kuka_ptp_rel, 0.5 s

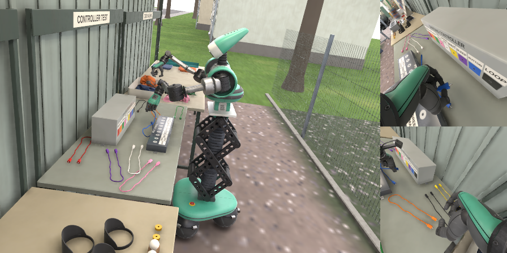R joints 36 57 -2 82 87 -91 -21, 489 -408 1070, -15 26 -96, 87 49 0, 14, tips 18 26 107, 17 67 107, 6 43 74, -10 40 66, -22 40 59. L joints 75 14 -90 89 47 -108 154, 489 26 919, 21 -14 -97, -24 -97 9, 1, tips 18 -35 106, 19 -58 107, 6 -45 63, -10 -43 56, -22 -42 51. Torso joints 317. Base. Camera 243 2081 1646, -3 -93 -36, -99 -2 13

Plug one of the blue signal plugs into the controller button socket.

R: PTP_REL {A1 -0.24, A2 -0.03, A3 0.04, A4 0.04, A5 -0.02, A6 0.13, A7 -0.07}
R: GRIP(14.4)
L: PTP_REL {A1 -3.35, A2 -8.06, A3 2.99, A4 -17.77, A5 0.94, A6 -0.43, A7 4.87}
L: GRIP(0.0)
SET_torso({t1 1.3})
